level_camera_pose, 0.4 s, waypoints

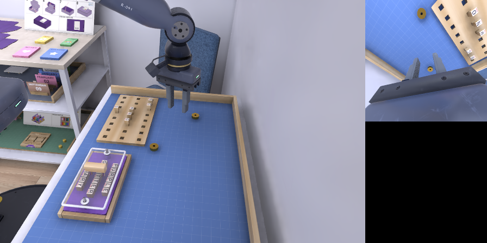R 8 406 618, 3 100 -1, -87 3 50, 36. Base. Camera 518, 3 60 80, 100 -5 0
R502601404503600499413503550036 B500500500

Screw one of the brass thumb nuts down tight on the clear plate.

R516606421500600500401500515036
